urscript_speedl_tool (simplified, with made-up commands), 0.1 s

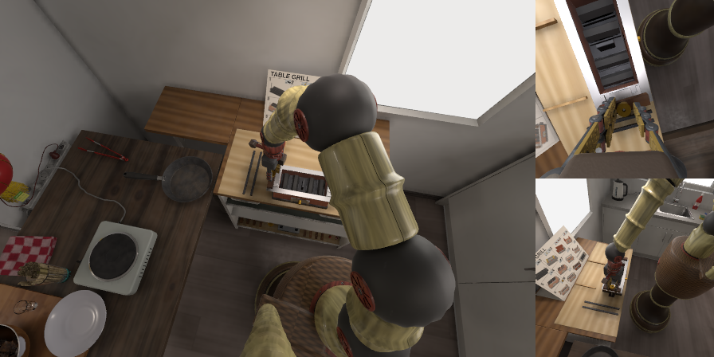R 21 905 429, 0 100 -1, -43 0 -90, 35. Base. Camera 1045, 0 91 41, 100 0 0

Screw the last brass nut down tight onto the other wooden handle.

speedl(in_tool([0.000, 0.000, 0.000, 0.01, 0.01, -2.20]), a=5)
rq_move(188)
set_base([0.000, 0.000, 0.00])
